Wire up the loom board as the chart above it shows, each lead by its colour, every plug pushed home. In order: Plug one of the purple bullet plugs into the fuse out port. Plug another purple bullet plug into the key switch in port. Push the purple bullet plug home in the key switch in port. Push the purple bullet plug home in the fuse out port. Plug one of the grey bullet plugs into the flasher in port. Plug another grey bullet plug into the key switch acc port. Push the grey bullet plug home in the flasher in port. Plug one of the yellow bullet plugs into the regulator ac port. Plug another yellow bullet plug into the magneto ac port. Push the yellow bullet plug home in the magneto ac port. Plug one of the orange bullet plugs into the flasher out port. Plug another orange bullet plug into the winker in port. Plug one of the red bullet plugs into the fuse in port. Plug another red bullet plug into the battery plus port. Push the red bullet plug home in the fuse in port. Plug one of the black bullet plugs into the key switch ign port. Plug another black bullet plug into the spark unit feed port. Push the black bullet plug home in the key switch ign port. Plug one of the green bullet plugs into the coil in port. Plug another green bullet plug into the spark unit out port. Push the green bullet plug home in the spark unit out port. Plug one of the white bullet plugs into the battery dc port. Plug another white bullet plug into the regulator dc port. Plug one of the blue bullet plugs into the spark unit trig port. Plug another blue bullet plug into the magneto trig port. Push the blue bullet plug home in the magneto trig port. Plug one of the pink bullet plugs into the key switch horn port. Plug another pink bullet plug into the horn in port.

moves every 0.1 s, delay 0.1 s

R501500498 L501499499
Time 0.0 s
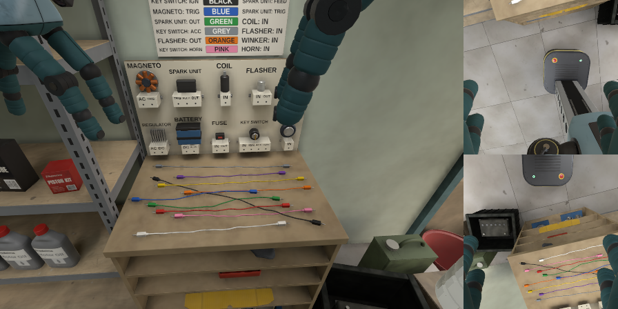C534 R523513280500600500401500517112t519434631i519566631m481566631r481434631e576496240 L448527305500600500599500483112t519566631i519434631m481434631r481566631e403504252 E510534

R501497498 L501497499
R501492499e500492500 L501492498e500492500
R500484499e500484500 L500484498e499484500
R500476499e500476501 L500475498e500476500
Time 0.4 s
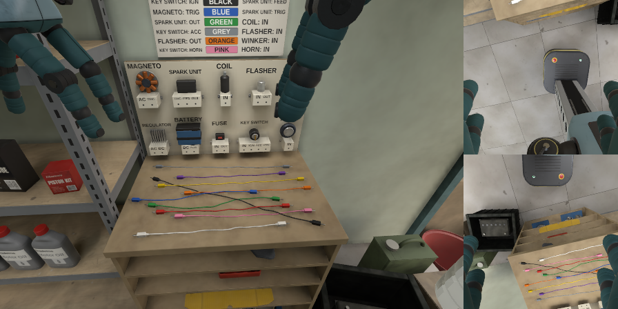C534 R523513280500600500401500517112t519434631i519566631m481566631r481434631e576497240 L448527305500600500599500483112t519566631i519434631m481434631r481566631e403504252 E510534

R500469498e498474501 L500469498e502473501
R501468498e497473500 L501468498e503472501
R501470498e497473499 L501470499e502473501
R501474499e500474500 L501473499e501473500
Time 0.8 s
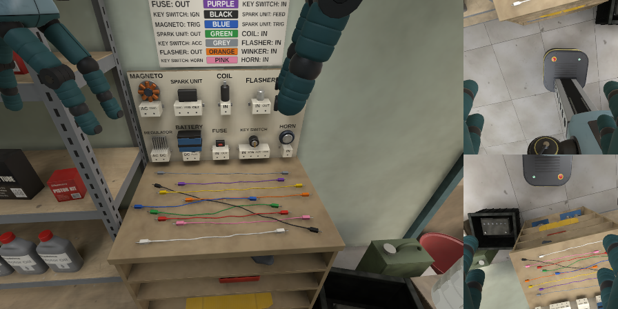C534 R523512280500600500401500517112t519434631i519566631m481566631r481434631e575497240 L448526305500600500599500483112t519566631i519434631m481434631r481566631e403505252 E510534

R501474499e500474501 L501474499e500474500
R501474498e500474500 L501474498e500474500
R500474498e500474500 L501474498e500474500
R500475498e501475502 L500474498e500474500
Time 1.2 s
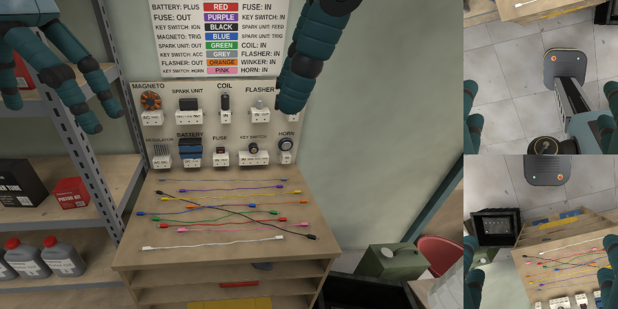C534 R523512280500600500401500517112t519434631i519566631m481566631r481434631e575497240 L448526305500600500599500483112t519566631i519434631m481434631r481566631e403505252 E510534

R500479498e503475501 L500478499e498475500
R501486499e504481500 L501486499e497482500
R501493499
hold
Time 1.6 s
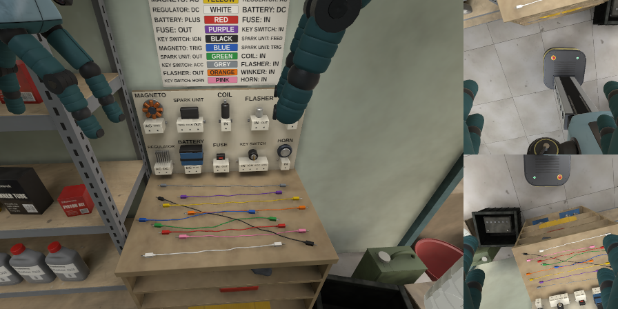C534 R523513280500600500401500517112t519434631i519566631m481566631r481434631e576497240 L448527305500600500599500483112t519566631i519434631m481434631r481566631e403504252 E510534

hold
hold
R503497507504500507500t500512500i500488500m500488500r500512500e513506507 L502502502502500495500t500488500i500512500m500512500r500488500
R505494519508500515500e525514514 L504506506503500490500
R507488536514500526500t500511500i500489500m500489500r500511500e538523522 L505512512505500482500t500489500i500511500m500511500r500489500
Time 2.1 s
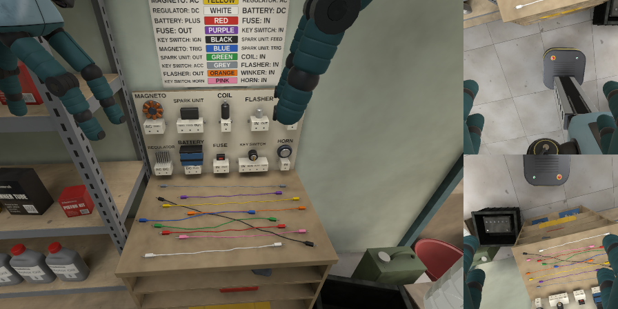C534 R523513281498600501401498517111t519437632i519564632m481564632r481436632e577497241 L448528305501600500599499483111t519563631i519436631m481436631r481564631e402504252 E510534

R508483551519500533500t500510499i500490499m500490499r500510499e542529521 L505517518505500477500t500489499i500510499m500510499r500490499
R509477560523501537500t500511500i500490500m500490500r500510500e542530515 L505519521506500473500t500489500i500511500m500511500r500489500
R511473563526502538500t500511500i500489500m500489500r500511500e540529508 L505520521505499472500t500489500i500511500m500511500r500489500
R513468562527503537500t500512500i500489500m500489500r500511500e537529504 L506520519504497471500t500488500i500512500m500512500r500488500
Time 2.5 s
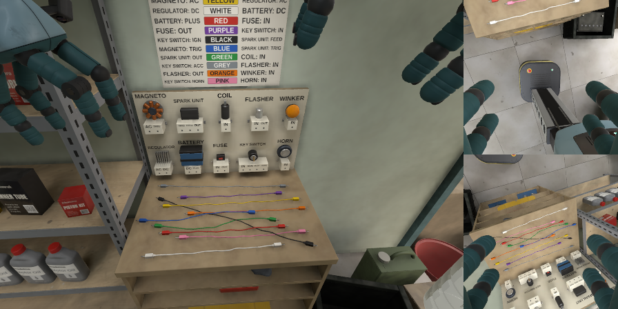C534 R524508297464591520409461513080t519452631i519549631m481549631r481451631e590505248 L450533311526596506595475482080t519547631i519451631m481451631r481549631e393512254 E510534

R516466561528504536500t500511500i500489500m500489500r500511500e533530504 L507520518503496471500t500488500i500511500m500511500r500489500
R516465560529505536500t500512500i500489500m500489500r500511500e529531505 L509520518502495471500t500488500i500511500m500511500r500489500
R516466559529505535500t500512500i500489500m500489500r500511500e525531507 L512520518500494471500t500488500i500512500m500512500r500488500
R517467556529506534500t500512500i500488500m500488500r500512500e522531508 L513520518498493472500t500488500i500512500m500512500r500488500
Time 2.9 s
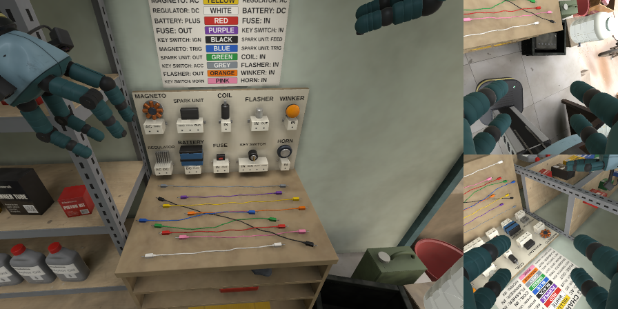C534 R528496320432557546435424497054t519466631i519537631m481537631r481463631e601515250 L453540319557581512582444484053t519533631i519463631m481463631r481537631e382528256 E510534

R518468552529508533500t500508500i500488500m500488500r500512500 L514520517497493472500t500495500i500512500m500512500r500488500
R516471546528509532500t500506500i500492500m500492500r500508500 L515520516495492473500t500495500i500506500m500506500r500494500
R513474539527508532500i500494500m500494500r500506500 L516520515493491473500t500496500i500506500m500506500r500494500
R510480534524508533500t500504499i500494498m500494498r500506498 L515521515491490474500t500495499i500506498m500506498r500494498
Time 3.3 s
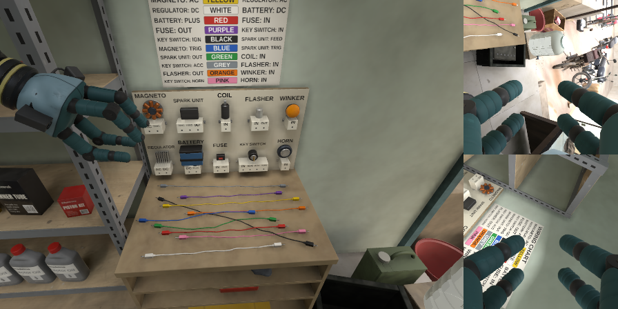C534 R533484340423509563467409473030t519478631i519524632m481524632r481476632e608526253 L459547325580558515559420493031t519523631i519476631m481476631r481524631e376546258 E510534

R509487529522508535500t500511497i500484495m500484495r500516495 L515523515490489475500t500487496i500520493m500520493r500480493
R505496522518506533500t500501500i500498500m500498500r500502500 L515524514488489476500t500495499i500508498m500508498r500492498
R502503513515503531500t500497501 L514525513486488477500t500503501i500497501m500497501r500503501
R500509503512499528500 L513526512485488479500
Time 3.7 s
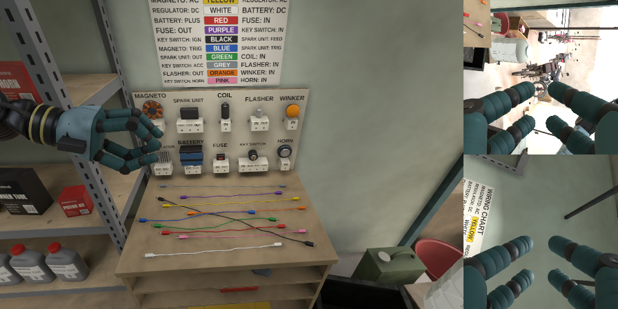C534 R536477351434463566500413451012t519486630i519514629m481514629r481486629e609538261 L465554331592533520531406509007t519513629i519489628m481489628r481511628e375562259 E510534

R501513495510497526500 L513528511484488480500
R509516488510496524500e478581527 L512530510483487481500i500497501m500497501r500503501e503517497
R518519483511498523500e469591521 L511531509482487481500e503522493
R533525479512502521500e460600512 L510532508481487482500e504523493
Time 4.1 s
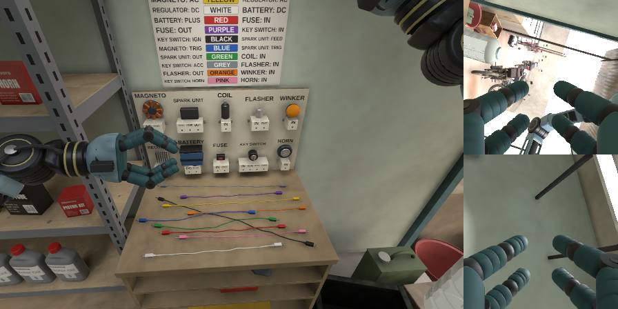C534 R537481351449437558527424441022t519480631i519519631m481519631r481481631e606558270 L469564336595513530504405530022t519519631i519481630m481481630r481519630e376573257 E510534

R546531476512507519500e446605501 L510532507481486483500
R558540474512515512500 L509533506481486484500
R565547473512524505500 L508533505481486484500
R564555472510532495500 L506533504481485484500
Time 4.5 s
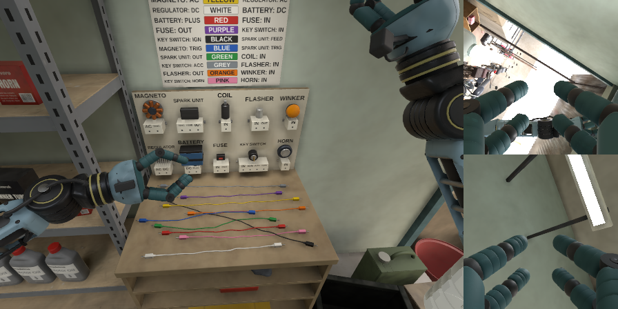C534 R551491344467421551537439430023t519480631i519519631m481519631r481481631e592592270 L472575340590502543477416550023t519519631i519481631m481481631r481520631e377581255 E510534

R557558473508536487500 L505533503481485484500
R544556476505537479500 L504534501481484485500
R532551481502535473500 L504534499481484486500
R522549486499533469500 L502534499481483486500
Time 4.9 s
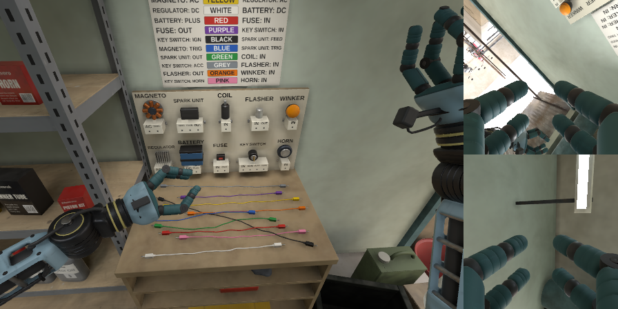C534 R571511336477419554498445417023t519480631i519519631m481519631r481481631e574615259 L474587343580496559452437561023t519520631i519481631m481481631r481520631e380589251 E510534

R516548490496530467500e513516462 L501533498481483486500
R512548493494528465500e519511461 L500534497481482487500
R509548496493525464500e523507462 L499535495481482488500
R507550499491523463500 L498536493481481489500
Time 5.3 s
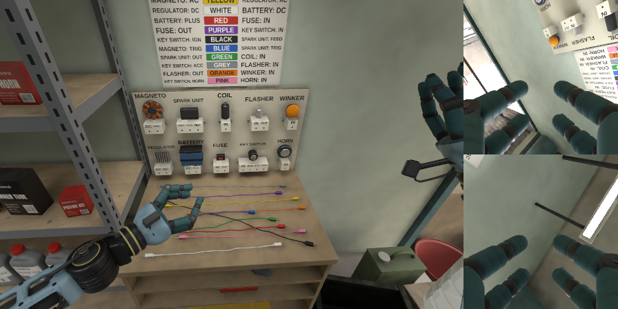C534 R578528332471431567447453429023t519480631i519519631m481519631r481481631e577621245 L474599343566499575430461560023t519520631i519481631m481481631r481520631e384597247 E510534

R507553502488521462500e531498459 L497537491481481490500
R509557504486520462500e534493458 L496537490481480491500
R511560505484518462500e532490460 L495536488481479492500
R514566506481516466500e526490464 L495537486481479494500
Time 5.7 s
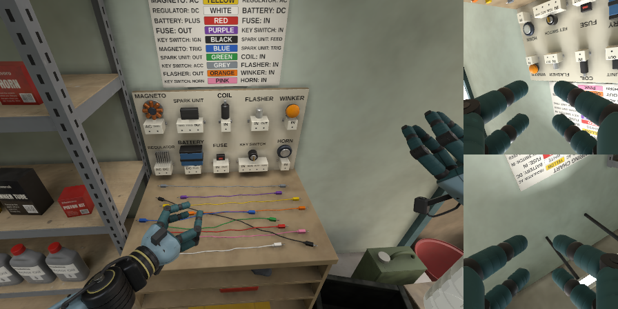C534 R580548334465456583415478453023t519480631i519519631m481519631r481481631e586621231 L472612341547510588414484548023t519520631i519481631m481481631r481520631e390605241 E510534

R516572506477515471500e519490469 L494537483481479495500
R519575505473514477500e512493474 L494536481481478496500
R522576502471514483500e505496481 L494535478480478497500
R526576498470515489500e499500486 L494534474480478498500
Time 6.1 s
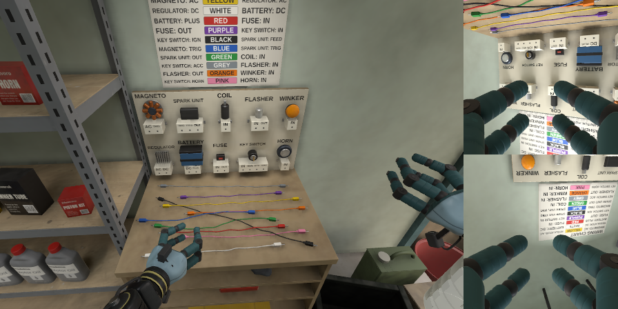C534 R585573337472492596404504472023t519480631i519519631m481519631r481481631e593618220 L470626336525528593403500526023t519520631i519481631m481481631r481520631e399613235 E510534

R529575494469517494500e494503491 L494532472480478498500
R530574489468520499500e489506494 L494529469481478499500
R529570484469522502500e486507498 L495527467481478500500
R524558483474521503500 L496521471484482501500
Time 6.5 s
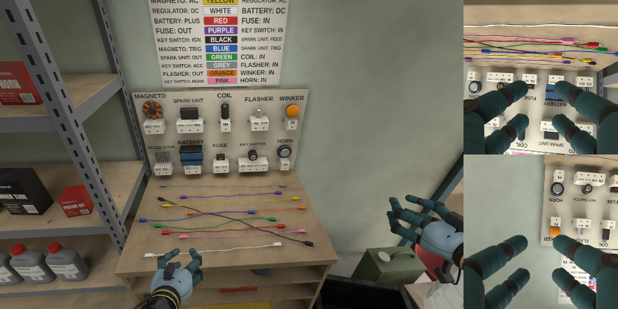C534 R596601336491529595401506489023t519480631i519519631m481519631r481481631e592619215 L467638327502550587400506499023t519520631i519481631m481481631r481520631e410620228 E510534

R517542484480517503500 L497515477488487501500
R509523490488511502500 L498508486493492501500
R503510495
hold
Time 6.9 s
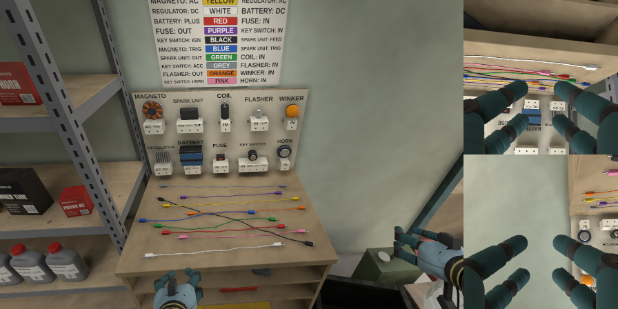C534 R603619330509553584400502509023t519480631i519519631m481519631r481481631e588621215 L466645318487563577402503480023t519520631i519481631m481481631r481520631e419622223 E510534

hold
hold
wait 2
R498498499 L498499499
hold
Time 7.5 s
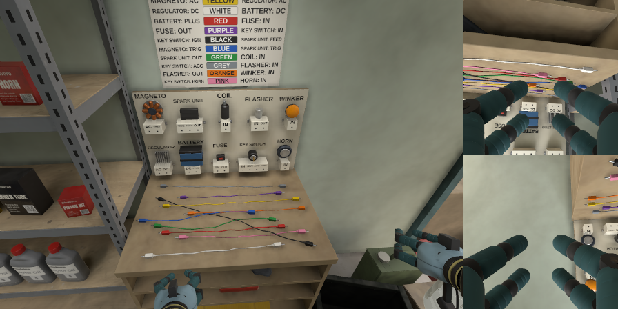C534 R604619330510554583401502511023t519480631i519519631m481519631r481481631e588621215 L466645318485564576402503479023t519520631i519481631m481481631r481520631e420623223 E510534

hold
hold
hold
B503501501
B510504506
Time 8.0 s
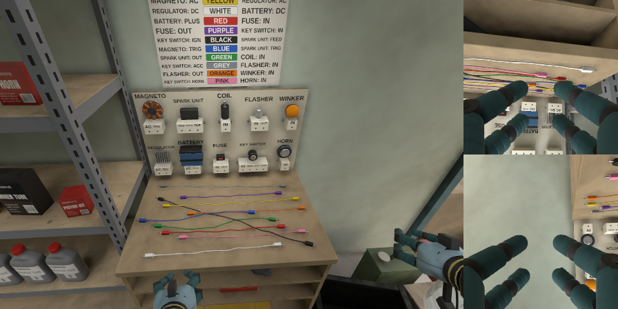C534 R603619330510554583401502511023t519480631i519519631m481519631r481481631e588621215 L466645318485564576402503479023t519520631i519481631m481481631r481520631e420623223 E510534

B521509512
B532514519
B542519524
B550522528
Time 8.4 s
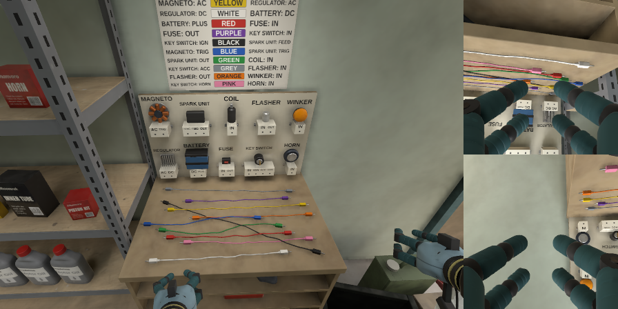C534 R603619331510554584401502511023t519480631i519519631m481519631r481481631e587621218 L465644318485563576402503479023t519520631i519481631m481481631r481520631e419623225 E510534

B555525531
B557526533
R499499499 B557526533
B555525532
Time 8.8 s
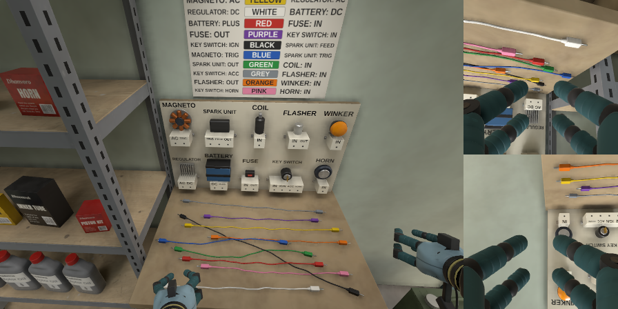C534 R603619330510554583401502511023t519480631i519519631m481519631r481481631e587621215 L465645317485564576402502479023t519520631i519481631m481481631r481520631e420622223 E510534

B552523530
B546520526
B537516522
B527512516
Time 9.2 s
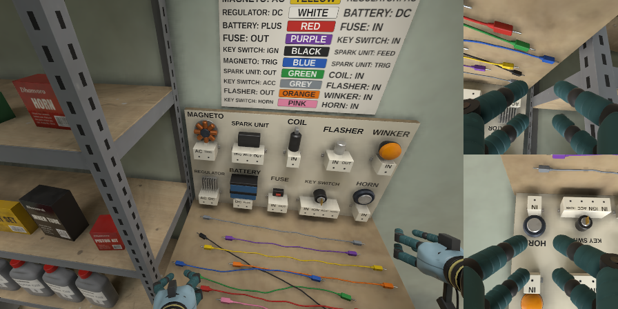C534 R603619329510555583401503511023t519480631i519519631m481519631r481481631e588621214 L466645317485564576402503479023t519520631i519481631m481481631r481520631e420622222 E510534

B516507509
hold
hold
hold
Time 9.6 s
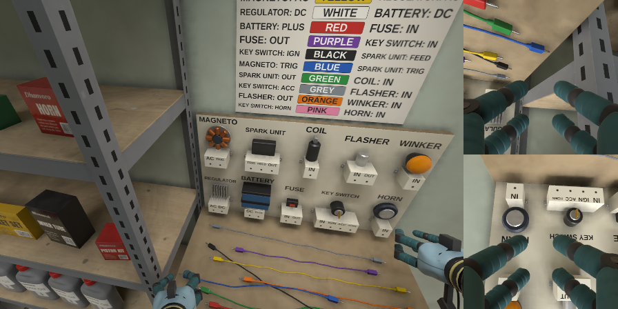C535 R603619329511554583401503511023t519480631i519519631m481519631r481481631e588621213 L466645316486564576402503479023t519520631i519481631m481481631r481520631e420622221 E510534

hold
hold
hold
hold
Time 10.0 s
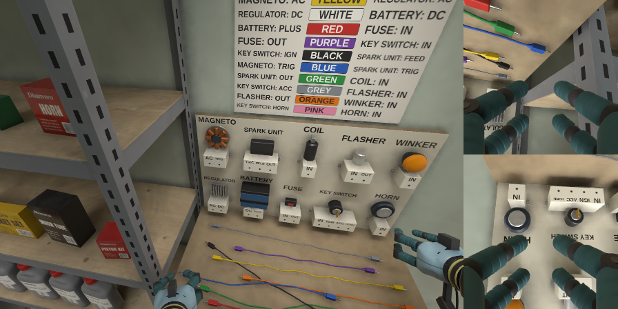C534 R603619330510554583401502511023t519480631i519519631m481519631r481481631e588621216 L466645318485563576402503479023t519520631i519481631m481481631r481520631e420623223 E510534

hold
hold
E491506
E473518
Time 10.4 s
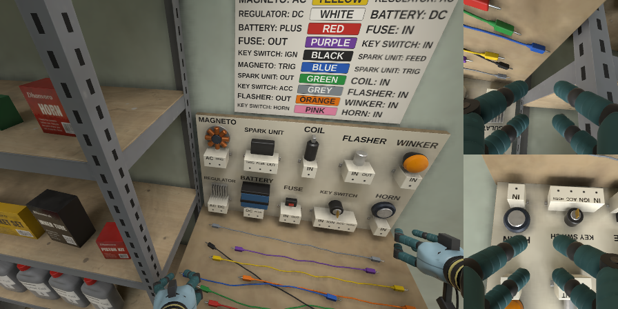C534 R603619330510554583401502511023t519480631i519519631m481519631r481481631e588621215 L466645318485563576402503479023t519520631i519481631m481481631r481520631e420622223 E510534

E458528
E460527
hold
hold
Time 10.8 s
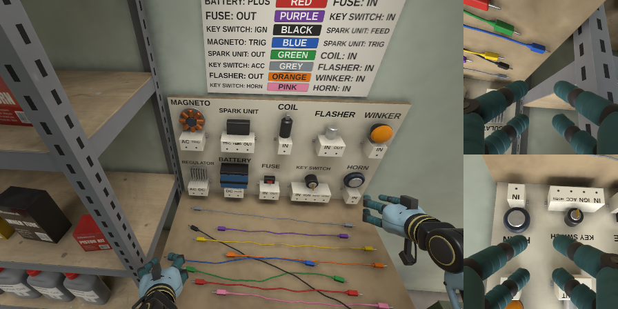C539 R589617344499554584400502497023t519480631i519519631m481519631r481481631e589619228 L454643313475564573406503466023t519520631i519481631m481481631r481520631e421620213 E502539

hold
hold
hold
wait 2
Re507496499
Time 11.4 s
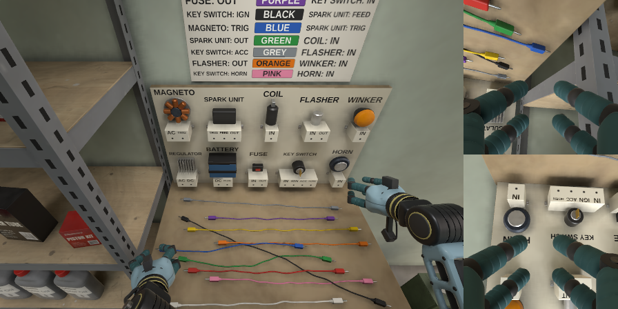C541 R584616347496554584400502493023t519480631i519519631m481519631r481481631e589618232 L450642311472564572407503462023t519520631i519481631m481481631r481520631e422620210 E500541

Re519489497
Re530482495
Re535477495
R499503497498503500500e527480498 L499500501500499500500
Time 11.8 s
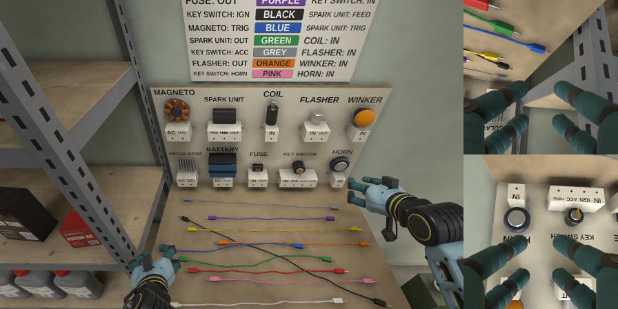C541 R584616347496554584400503494023t519480631i519519631m481519631r481481631e594615231 L450642311472564572407503462023t519520631i519481631m481481631r481520631e422620210 E500541

R498509494494508500500e510493502 L498502505500496500500
R495518490490516501500 L497504509500492500500
R494527486485524501500 L497507514500488501500
R492532484482530501500 L496508517500485501500
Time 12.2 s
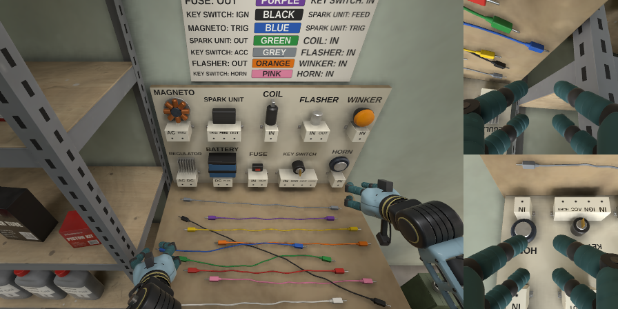C541 R583621345505561579400502506023t519480631i519519631m481519631r481481631e599612231 L450643314468563570410502457023t519520631i519481631m481481631r481520631e424621212 E500541

R491533484481534500500 L496508519500484501500
R489532487483536499500 L496508519501484501500
R486529490486537498500 L496508519500484501500
R483526494489538497500 L496509518500484501500
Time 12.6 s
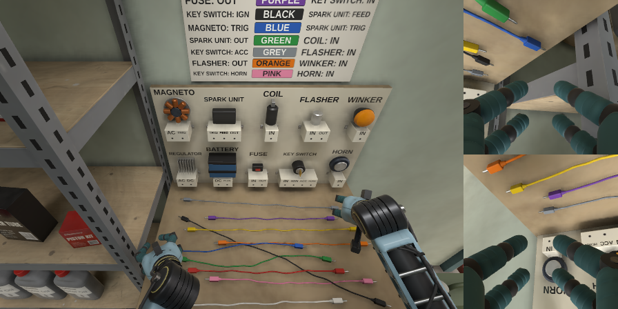C541 R581633340533576556410507544023t519480631i519519631m481519631r481481631e588618240 L448646320454563563420501440023t519520631i519481631m481481631r481520631e434624219 E500541

R481522497493539495500 L497509518500484500500
R478520500495539494500 L497511517499484499500
R474519500498539493500 L497512517499485498500
R464519498502537492500 L497514514497486497500
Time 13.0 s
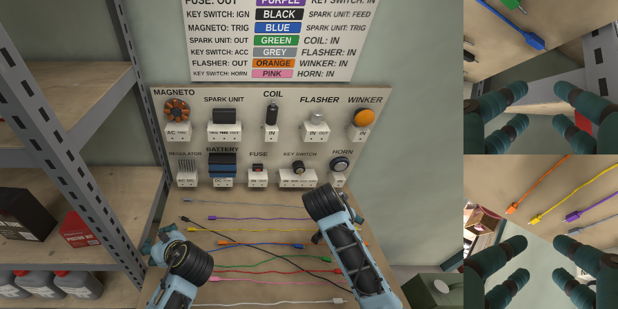C541 R576642338558577528441516579023t519480631i519519631m481519631r481481631e572621253 L447650326442563552433500426023t519520631i519481631m481481631r481520631e443626229 E500541

R450519495508534491500e449492527 L497517510496487495500
R438521492513530491500 L497518505495489493500
R433525489517527494500 L498516501495492493500
R443528490516524499500e457488510 L498511499497495495500
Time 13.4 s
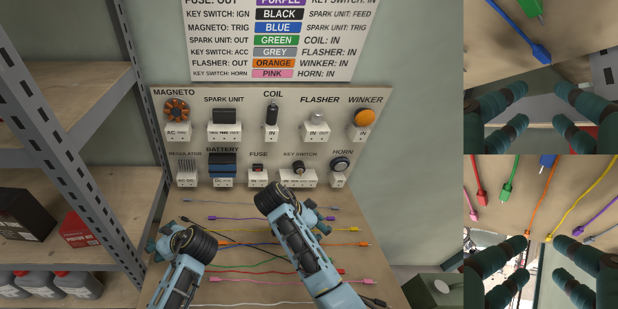C541 R559649336573568507479512597023t519480631i519519631m481519631r481481631e554618263 L446656330439569540446500416023t519520631i519481631m481481631r481520631e450625236 E500541

R466527492510519505500 L499506499498497497500
R487521496504514507500
hold
R501504499500503504500
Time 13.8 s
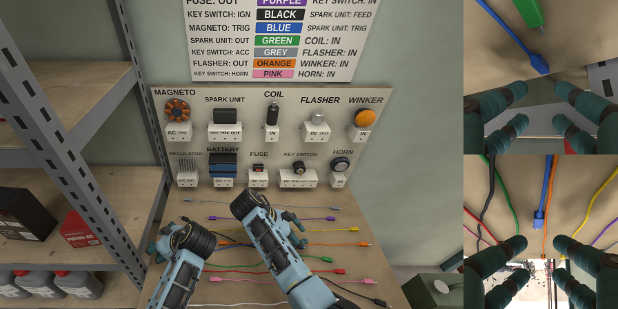C541 R547658334571570499502500600023t519480631i519519631m481519631r481481631e543615266 L446659330440572536449500414023t519520631i519481631m481481631r481520631e452624239 E500541

hold
hold
L500499499
hold
R501500499
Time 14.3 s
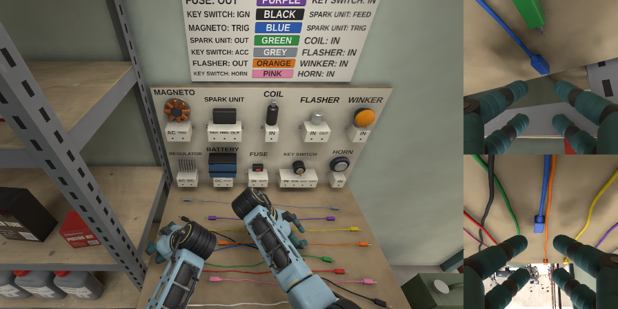C541 R547658334569572498503500600023t519480631i519519631m481519631r481481631e542615266 L446659330440572536449500414023t519520631i519481631m481481631r481520631e451624239 E500541

R502500500 L501499499
R502500500 L501499499
hold
R501500499
hold
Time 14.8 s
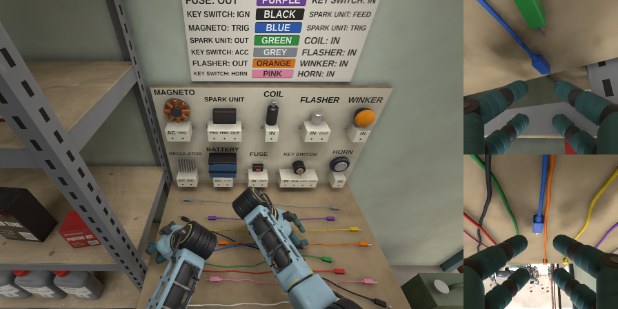C541 R547659334569572498503500600023t519480631i519519631m481519631r481481631e543615266 L446659330440572536449500414023t519520631i519481631m481481631r481520631e452624239 E500541

hold
R504504498501494495500 L500501500502496503500
R508509497501488490500 L500503500503491505500e501498513
R510514497501486488500 L499506501504487508500e500497520
R508516497500488490500 L499508501504486508500e501496522
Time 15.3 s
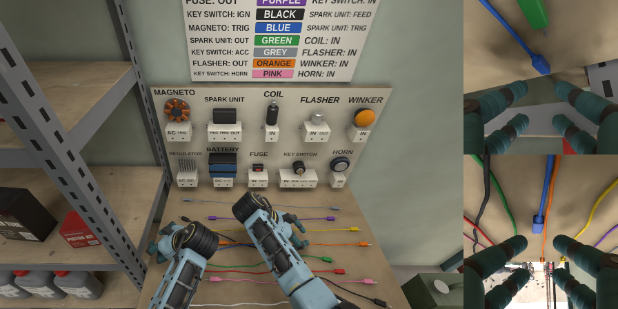C541 R549660334573568503497500600023t519480631i519519631m481519631r481481631e544616265 L446659330437570534452500412023t519520631i519481631m481481631r481520631e452624240 E500541

R505514498500493494500 L499512501503489507500e502496519
R502511498 L499513500503492505500e501497515
L499513499
L499510499
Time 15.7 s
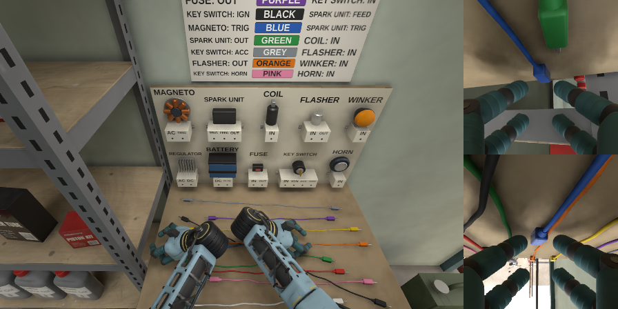C541 R551665333578561511486500599023t519480631i519519631m481519631r481481631e546618262 L445663330426562527465500406023t519520631i519481631m481481631r481520631e452623247 E500541

R500500499
R500500499 L500502499
hold
hold
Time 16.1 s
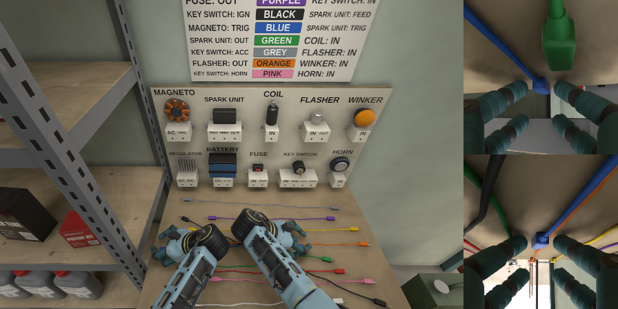C541 R551666333578561511486500599023t519480631i519519631m481519631r481481631e546618262 L445666330426561526467500406023t519520631i519481631m481481631r481520631e452623248 E500541

R499499499t500506500i500495500m500495500r500505500 L501500500t500495500i500504500m500504500r500496500
R498499500
Rt500506500i500494500m500495500r500505500 L501500500t500495500i500504500m500504500r500496500
Rt500506500i500494500m500495500r500505500 Lt500495500i500504500m500504500r500496500
Rt500506500i500495500m500495500r500505500 Lt500495500i500504500m500504500r500496500
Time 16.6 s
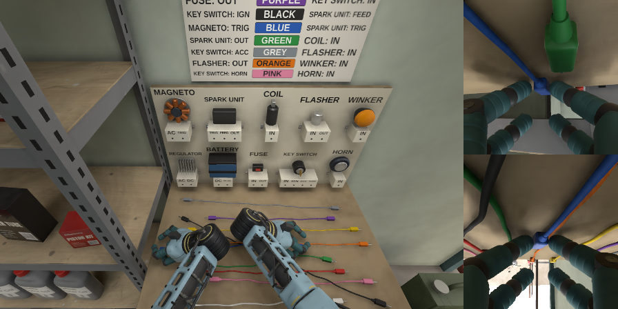C541 R551666334578561511486500599012t519486631i519514631m481514631r481486631e545618263 L445666331426561526467500406014t518515631i519484631m481484631r481516631e452623248 E500541

Rt500501500i500499500m500495500r500505500 Lt500495500i500504500m500504500r500496500
Rm500495500r500505500 Lt500499500i500499500m500504500r500496500
Rm500495500r500505500 Lm500504500r500496500
Rt500500499m500495500r500505500 Lm500504500r500496500
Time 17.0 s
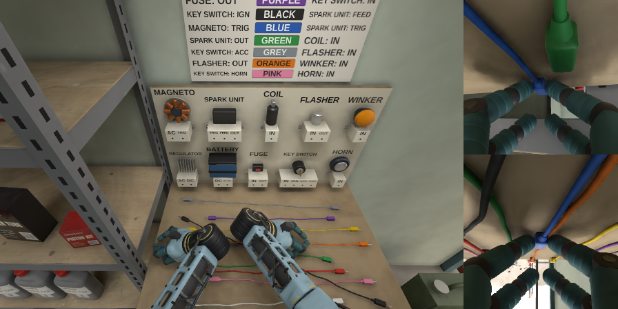C541 R551665334578562511486500599011t519487632i519514632m481509631r481491631e545618263 L445666331426562526467500406011t518512632i519485631m481489631r481511631e452623248 E500541

Rm500495500r500505500 Lm500504500r500496500
Rm500494499r500506499 Lm500504500r500496500
R500498499t500501500i500498499m500495499r500505499 L500498499m500504500r500496500
R500491499t500515493i500478489m500478487r500522487 L500491499t500485493i500521491m500519490r500481490
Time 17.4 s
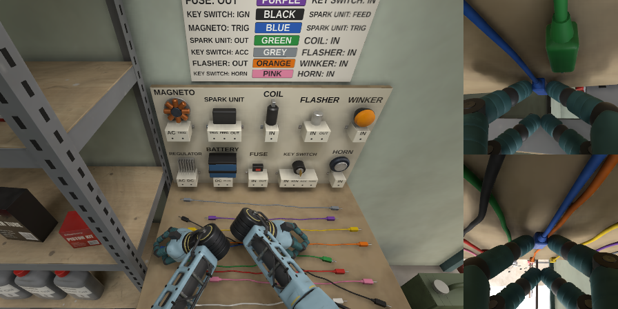C541 R551665334578562511486500599011t519487631i519514632m481506632r481494632e545618263 L445666331426562526467500406011t518512631i519485631m481493631r481507631e452623248 E500541

R500483499t500524487i500464477m500465474r500535474 L500483499t500473484i500538476m500535473r500465473
R500477498t500528483i500460471m500460466r500540466 L500477499i500536477r500467474
R500476498t500527483i500460470m500460465r500540465 L500477499t501482491i500527485m500526483r500474483
R500483499t500527483i500460469 L500483499t501484492i500526486m500523485r500477485
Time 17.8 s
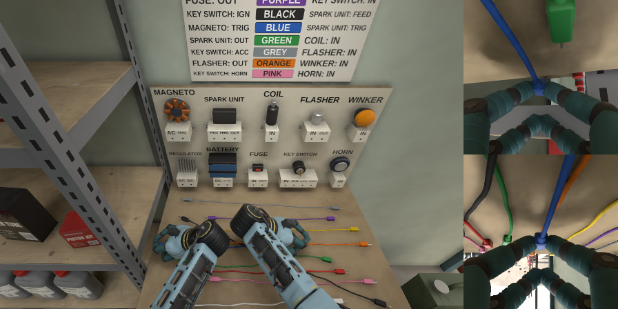C541 R550660333578562511486500599005t519490630i519511631m481505631r481495631e546618262 L445660330426562527467500406005t518509630i519487630m481495630r481505630e452623247 E500541

Rt500530480i500456463m500457459r500543459
Rt500530479i500456462m500457457r500543457 Lr500476485
R500499499t500531479i500455461m500456456r500544456
Rt500531478i500455459m500456455r500544455
